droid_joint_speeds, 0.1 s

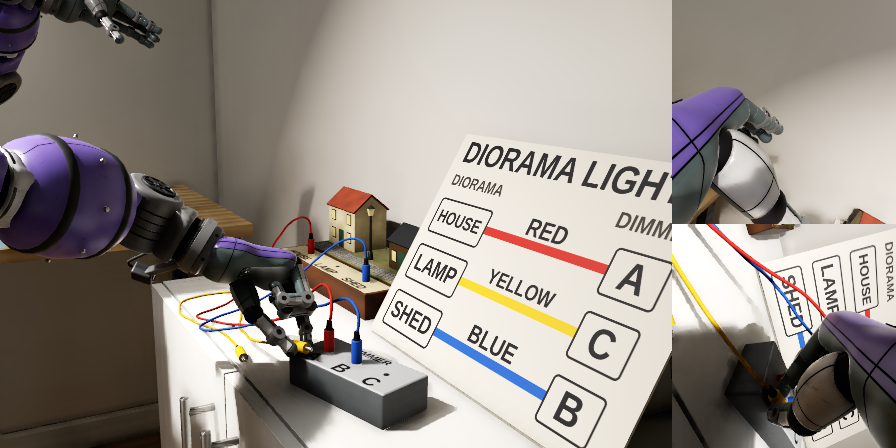R joints 73 87 -63 116 15 -55 40, 506 -487 856, 19 -63 -75, 98 15 12, 0, tips 15 35 124, 16 57 125, 7 44 66, -10 41 58. L joints 121 50 -45 130 54 -101 119, 517 139 1211, 59 -54 -60, -74 -66 -13, 96, tips 15 12 123, 21 -106 124, 4 -106 125, -13 -107 122. Torso joints 355. Base. Camera 163 -1159 1159, 49 84 -22, 86 -51 0

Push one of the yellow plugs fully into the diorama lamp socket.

[0.16, 0.11, 0.21, 0.10, 0.42, -0.06, 0.04, 1.00, 0.000, 0.000, 0.000, 0.000, 0.000, 0.000, 0.000, 0.001, -0.009, 0.000, 0.008, -0.017, 0.00, 0.00, 0.00, 0.00, 0.00, 0.00, 0.00, 0.00, 0.000, 0.000, 0.000, 0.000, 0.000, 0.000, 0.000, 0.000, 0.000, 0.000, 0.000, 0.000, 0.000, 0.000, 0.000, 0.00]
